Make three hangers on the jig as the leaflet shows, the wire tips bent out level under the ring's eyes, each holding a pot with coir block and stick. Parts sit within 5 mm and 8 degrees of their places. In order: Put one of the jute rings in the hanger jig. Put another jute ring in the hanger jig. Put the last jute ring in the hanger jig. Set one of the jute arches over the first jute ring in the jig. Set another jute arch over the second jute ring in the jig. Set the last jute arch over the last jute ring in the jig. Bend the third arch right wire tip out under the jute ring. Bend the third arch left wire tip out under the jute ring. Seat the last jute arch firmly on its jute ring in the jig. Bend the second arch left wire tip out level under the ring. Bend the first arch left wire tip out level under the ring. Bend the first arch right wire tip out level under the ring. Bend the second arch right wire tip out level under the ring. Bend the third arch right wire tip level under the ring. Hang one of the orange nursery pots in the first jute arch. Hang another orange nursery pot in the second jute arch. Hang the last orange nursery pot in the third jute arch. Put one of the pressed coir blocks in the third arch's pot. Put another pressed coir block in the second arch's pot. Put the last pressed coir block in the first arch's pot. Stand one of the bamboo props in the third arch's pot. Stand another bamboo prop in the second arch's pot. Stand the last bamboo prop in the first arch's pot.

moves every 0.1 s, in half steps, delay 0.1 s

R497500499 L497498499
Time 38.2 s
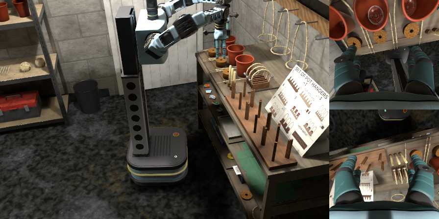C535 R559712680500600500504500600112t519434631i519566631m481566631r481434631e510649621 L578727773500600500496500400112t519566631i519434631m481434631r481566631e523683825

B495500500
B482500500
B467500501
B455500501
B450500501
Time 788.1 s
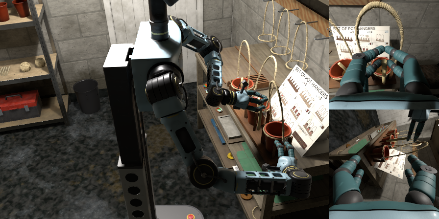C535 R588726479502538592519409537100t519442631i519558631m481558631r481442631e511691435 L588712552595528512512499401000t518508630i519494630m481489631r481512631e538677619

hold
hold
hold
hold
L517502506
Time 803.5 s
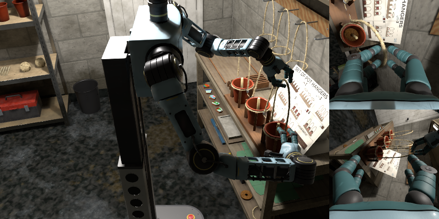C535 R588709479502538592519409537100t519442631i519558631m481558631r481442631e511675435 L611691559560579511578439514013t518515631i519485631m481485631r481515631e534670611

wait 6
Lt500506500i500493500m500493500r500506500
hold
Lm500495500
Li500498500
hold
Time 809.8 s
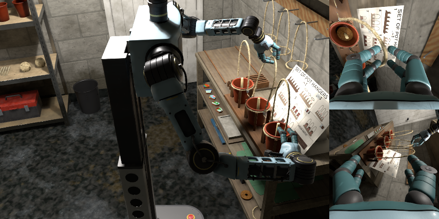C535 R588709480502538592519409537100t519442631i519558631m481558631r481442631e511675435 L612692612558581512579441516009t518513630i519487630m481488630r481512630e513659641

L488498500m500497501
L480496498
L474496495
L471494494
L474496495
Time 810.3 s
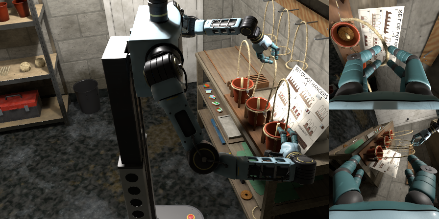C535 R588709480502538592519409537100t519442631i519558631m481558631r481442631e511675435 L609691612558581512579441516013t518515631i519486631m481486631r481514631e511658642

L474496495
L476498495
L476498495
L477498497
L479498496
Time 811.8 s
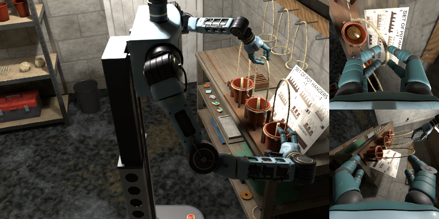C535 R588709480502538592519409537100t519442631i519558631m481558631r481442631e511675435 L600691610558581512579441516013t518515631i519486631m481485631r481514631e505656646

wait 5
L496500500
L493500500
L492500498
L490500499
L490500499
hold
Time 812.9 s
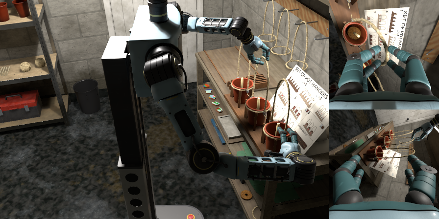C535 R588709479502538592519409537100t519442631i519558631m481558631r481442631e511675435 L599691610558581512579441516013t518515631i519486631m481485631r481514631e504655646

L495500499
Lr500501500
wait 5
Lt500503500i500497500m500497500r500502500
hold
Lt500502500r500502500
hold
hold
hold
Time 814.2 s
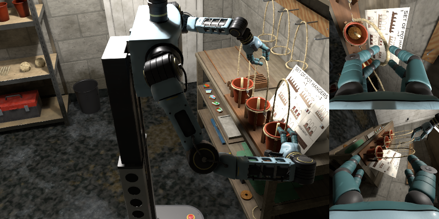C535 R588709480502538592519409537100t519442631i519558631m481558631r481442631e511675435 L599691610558581512579441516018t518518631i519483631m481483631r481517631e504655646

Lt500503500i500496500m500496500r500504500
hold
Lt500503500
hold
hold
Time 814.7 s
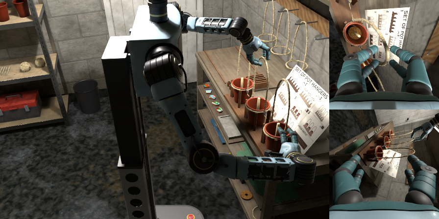C535 R588709480502538592519409537100t519442631i519558631m481558631r481442631e511675435 L599691610558581512579441516025t518520631i519479631m481479631r481521631e504655646

hold
hold
hold
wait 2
L493490500
L489482497t500506500i500494500m500494500r500506500
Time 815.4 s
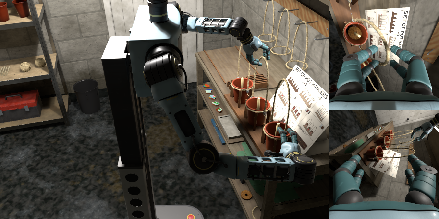C535 R588709480502538592519409537100t519442631i519558631m481558631r481442631e511675435 L599691610558581512579441516026t518521631i519479631m481479631r481521631e504655646

L485474497t500507500i500493500m500493500r500507500
L482470497t500505500i500495500m500495500r500505500
L475460496501500502500t500507500i500492500m500492500r500508500
L468450493499500503500
L461438493497500511500
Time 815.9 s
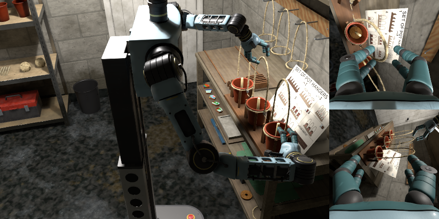C535 R588709480502538592519409537100t519442631i519558631m481558631r481442631e511675435 L596685609557581512579441516043t518530631i519471631m481470631r481530631e503651649

L458430492497502518500e514476508
L461432493496502521500
L466442494496502521500
L477460497
hold
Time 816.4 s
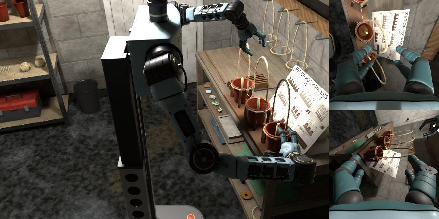C535 R588709480502538592519409537100t519442631i519558631m481558631r481442631e512675435 L588673608548587509586451517049t518533631i519467631m481467631r481533631e506646650

hold
hold
hold
hold
hold
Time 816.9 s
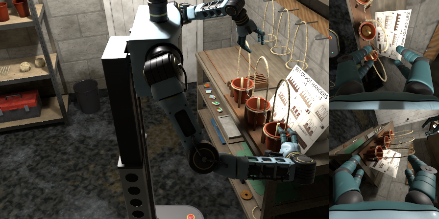C535 R588709480502538592519409537100t519442631i519558631m481558631r481442631e511675435 L587671608546588509587453517049t518533631i519467631m481467631r481533631e506646650

hold
hold
hold
hold
hold
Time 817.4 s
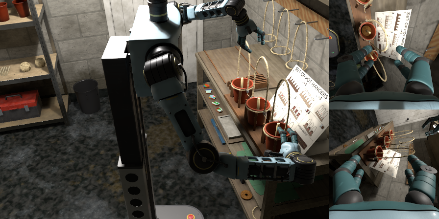C535 R588709480502538592519409537100t519442631i519558631m481558631r481442631e511675435 L588671608546588509587453517049t518533631i519467631m481467631r481533631e506646650

done
